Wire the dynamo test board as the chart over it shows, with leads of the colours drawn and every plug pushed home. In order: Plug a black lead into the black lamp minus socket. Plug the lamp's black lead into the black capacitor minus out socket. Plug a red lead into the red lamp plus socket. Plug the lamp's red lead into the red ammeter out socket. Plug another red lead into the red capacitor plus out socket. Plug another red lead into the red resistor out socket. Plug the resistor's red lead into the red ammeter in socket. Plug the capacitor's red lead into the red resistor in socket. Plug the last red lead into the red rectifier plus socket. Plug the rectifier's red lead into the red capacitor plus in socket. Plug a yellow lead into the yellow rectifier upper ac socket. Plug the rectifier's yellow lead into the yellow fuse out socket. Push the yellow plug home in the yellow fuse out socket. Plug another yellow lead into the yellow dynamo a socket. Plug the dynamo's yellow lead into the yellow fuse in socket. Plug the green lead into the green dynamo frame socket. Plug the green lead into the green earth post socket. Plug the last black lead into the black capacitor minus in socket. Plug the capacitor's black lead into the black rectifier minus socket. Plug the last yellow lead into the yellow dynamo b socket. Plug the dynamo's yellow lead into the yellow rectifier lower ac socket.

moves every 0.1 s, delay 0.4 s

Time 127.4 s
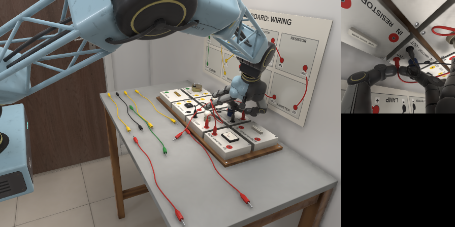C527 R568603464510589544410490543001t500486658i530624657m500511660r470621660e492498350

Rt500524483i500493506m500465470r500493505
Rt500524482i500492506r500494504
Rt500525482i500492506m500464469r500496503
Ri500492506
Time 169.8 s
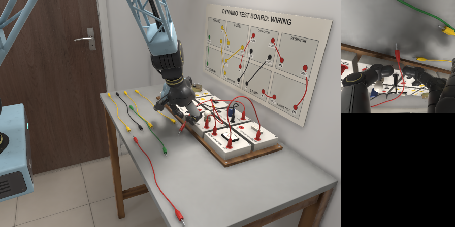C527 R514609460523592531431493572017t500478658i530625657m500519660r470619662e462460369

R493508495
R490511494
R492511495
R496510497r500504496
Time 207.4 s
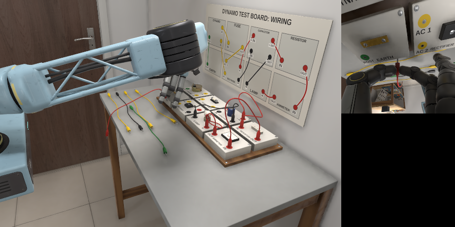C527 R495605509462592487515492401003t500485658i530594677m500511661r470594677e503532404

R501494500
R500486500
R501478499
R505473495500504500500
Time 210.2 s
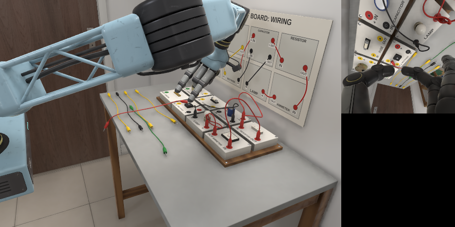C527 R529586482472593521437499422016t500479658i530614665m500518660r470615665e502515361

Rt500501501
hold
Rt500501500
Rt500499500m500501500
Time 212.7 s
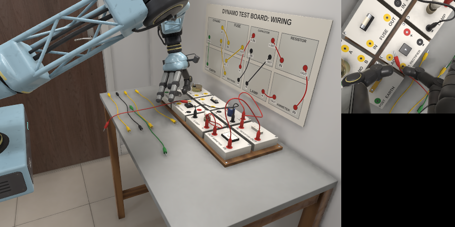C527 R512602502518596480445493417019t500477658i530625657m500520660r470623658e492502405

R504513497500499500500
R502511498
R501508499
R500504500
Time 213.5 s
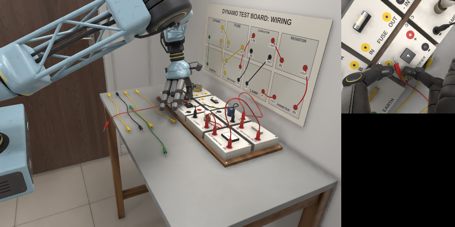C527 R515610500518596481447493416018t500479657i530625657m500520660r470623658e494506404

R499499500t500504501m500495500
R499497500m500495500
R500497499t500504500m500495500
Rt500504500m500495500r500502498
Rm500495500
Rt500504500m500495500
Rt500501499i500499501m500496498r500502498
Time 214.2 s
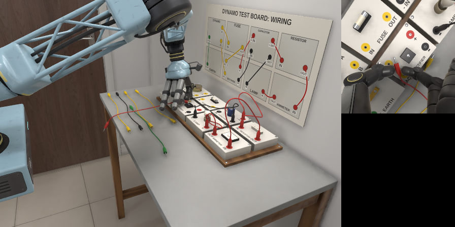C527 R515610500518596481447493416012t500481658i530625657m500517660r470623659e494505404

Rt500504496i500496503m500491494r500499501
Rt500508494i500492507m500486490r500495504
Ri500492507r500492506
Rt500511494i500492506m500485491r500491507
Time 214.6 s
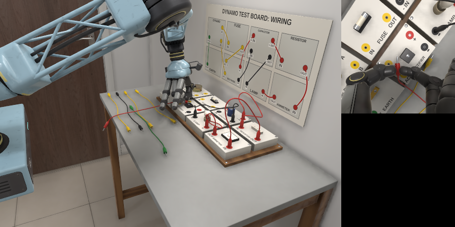C527 R515609500518596481447493416005t500484659i530625657m500512661r470622659e494505403

Ri500492506r500492506
Ri500492506r500492505
Ri500492505r500494504
Rr500495503
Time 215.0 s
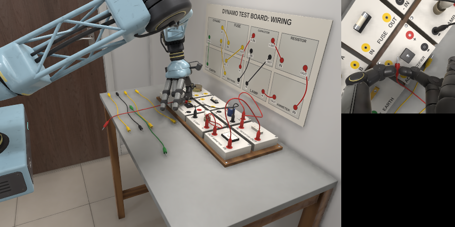C527 R515609500518596481447493416004t500484658i530619662m500511660r470617663e494505403

Ri500497502r500494503
R500496500i500495503r500496502
R500485500i500495503r500496502
R500473500500499500500i500497501r500495502
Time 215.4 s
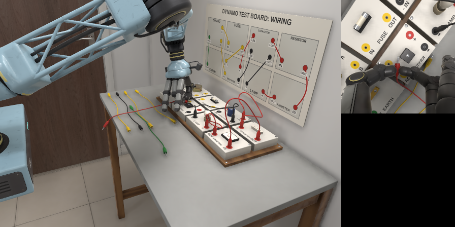C527 R515609500518596481447493416003t500484658i530610669m500511660r470607670e494505403

R499465500500498502500i500499501e495487493
R496465499502496504500i500498501r500495502e498490486
R492473497505492509500r500496502
R486482495506487514500i500501499
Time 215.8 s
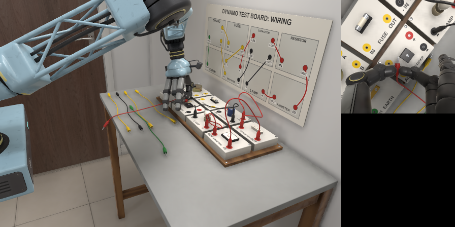C527 R515607500518596481447493416003t500484658i530603673m500511660r470602673e493504403

R483491494507482519500i500500499
R481495494507479522500i500499500
R481497493506479524500
R480498494504480524500i500495502
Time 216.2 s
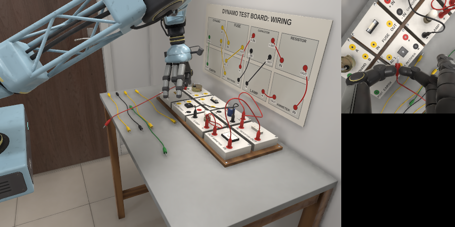C527 R513594500515597484451493413003t500484658i530601674m500511660r470597675e492499397

R481501496502481523500
R483506497500482520500
R487515498499487515500
R491525499498492510500
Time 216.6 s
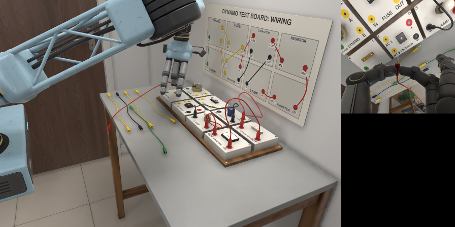C527 R505589497490599494479492403003t500484658i530600674m500511660r470595676e498508386

R496537499499496505500
R499543499
R499536499e505522500
R500524500500500500500
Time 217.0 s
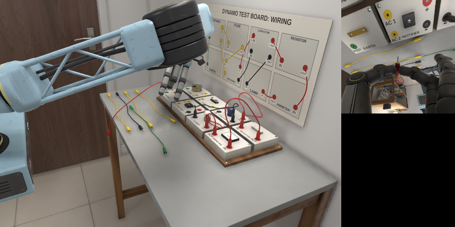C527 R496592495461592489511492401003t500484658i530596676m500511660r470595676e503522388

R500512500
R500503500
hold
hold
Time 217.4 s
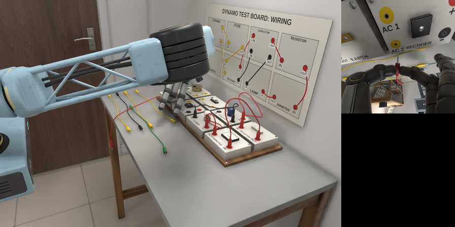C527 R495608495457589486515492401003t500484658i530596676m500511660r470595676e506533390

R505497500
R509493501500500499500
R509491501500500498500
R507491501500500497500
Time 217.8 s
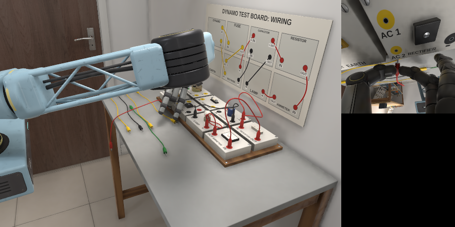C527 R495611495457589486515492401003t500484658i530596676m500511660r470595676e506535390

R508491501501500497500
R510492502501499496500
R510494501500499496500
R509496501500500497500
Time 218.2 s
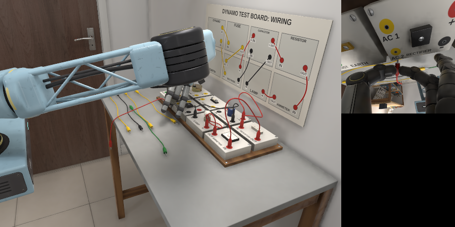C527 R498609495459590486515492401003t500484658i530596676m500511660r470595676e506533391

R507498501501500498500
R505498501501500498500
R503497500
R501494500t500511493i500499501m500485492
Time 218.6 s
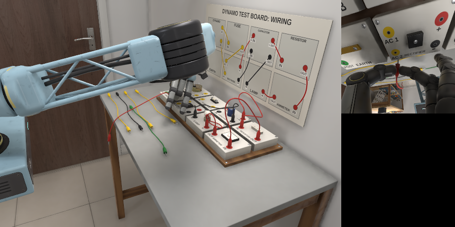C527 R502605496463592487515492401003t500484658i530596676m500511660r470595676e505530391

R500485500
R500476500
R500466500
R502462499500502500500
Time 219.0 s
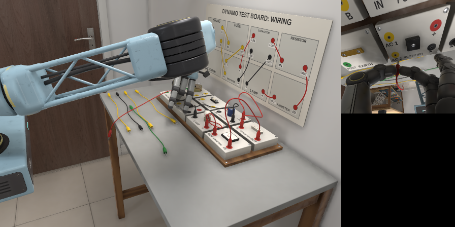C527 R504604496466593488515492401003t500484658i530596676m500511660r470595676e505529391

R508469495500509500500
R514482491501516501500
R522493486502523501500
R525497484502529500500
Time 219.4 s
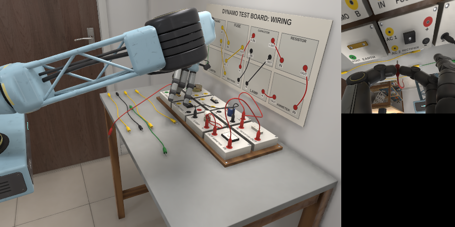C527 R504595496466593488514493401003t500485658i530595677m500512661r470595676e503524391

R527498482502532499500e501495460
R527498482502532499500
R527498483502531499500
R526498483502530499500
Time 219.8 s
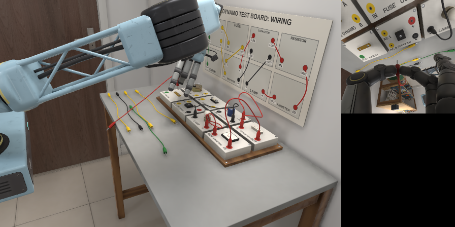C527 R510585493464593497492494400003t500485658i530595677m500512661r470595676e503518383

R522502486502526499500
R518508489502520499500
R510521494501512499500
R504533497500505499500
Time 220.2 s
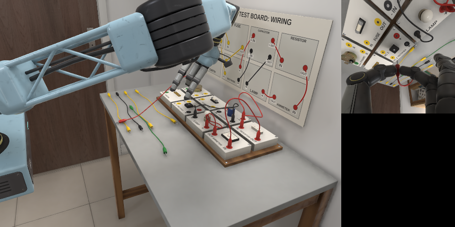C527 R522585486468593516447496415003t500485658i530595677m500512661r470595676e502515367

R501534499
R500525500
R500514500
Rm500482489
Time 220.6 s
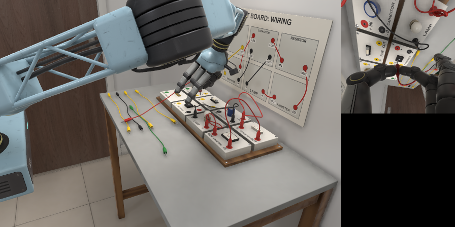C527 R530587482476593527424499435003t500485658i530595677m500512661r470595676e500513357

hold
hold
hold
hold
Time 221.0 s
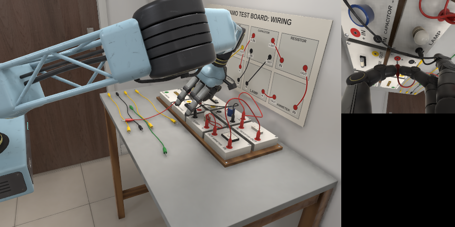C527 R531600481477593527423499436003t500485658i530595677m500512661r470595676e502518357

hold
hold
hold
R500504500502501504500t500515491i500501499m500475484r500501499
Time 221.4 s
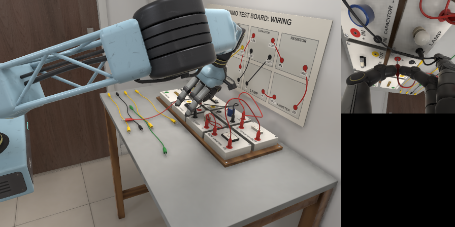C527 R531600481477593527423499436003t500485658i530595677m500512661r470595676e502518357

R500508500503501508500t500517489m500472481
R500509501i500500499m500472480
R499506502501500502500t500519488i500499500m500471479r500499500
R497504502
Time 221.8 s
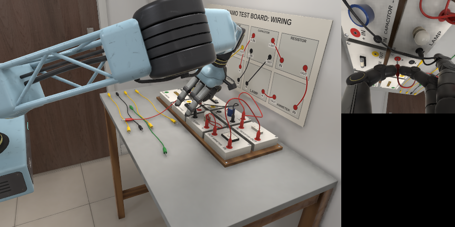C527 R531600481477593527423499436003t500485658i530595677m500512661r470595676e502518357

R499505501
R500505500
R499504500499500501500
R500505499498500502500
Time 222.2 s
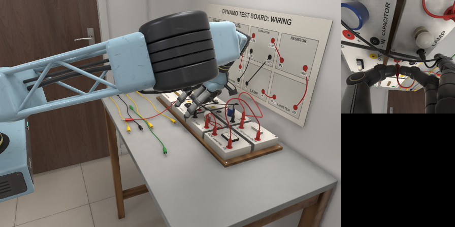C527 R530603482470591529423495437003t500485659i530595676m500511661r470595676e504523356

R500506500497500504500
R500505501
R500504500498500501500
R499504499
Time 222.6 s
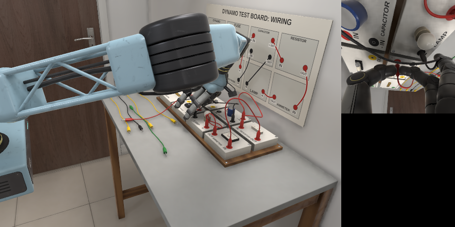C527 R530604482470591529423495437003t500485659i530595676m500512662r470594676e504524357

hold
hold
hold
Rt500523483m500463469r500501500
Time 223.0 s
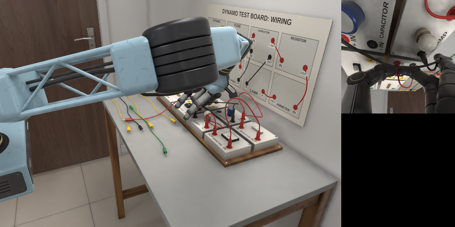C527 R530606482466590527423490437003t500485659i530595676m500512662r470594676e505526359

R499504500t500524482m500462467
Rt500525482
R499505500
hold
hold
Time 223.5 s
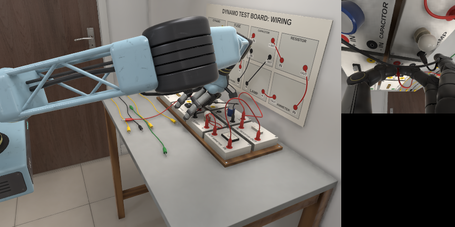C527 R530606482466590527423490437003t500485658i530595676m500512662r470594676e505525359

hold
R500507500
R500510500
R500511500
R500509500
R500510500
R500511500
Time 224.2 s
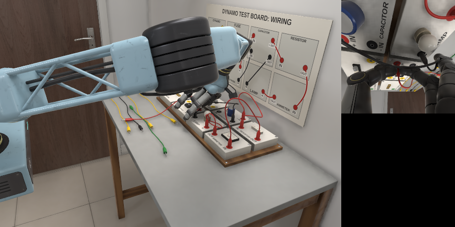C527 R530606482466590527423490437003t500486658i530595676m500512662r470595676e505526360

hold
hold
hold
R500509500t500522484i500503499m500464471r500502499
R500507500t500511492i500513494m500479485r500514493
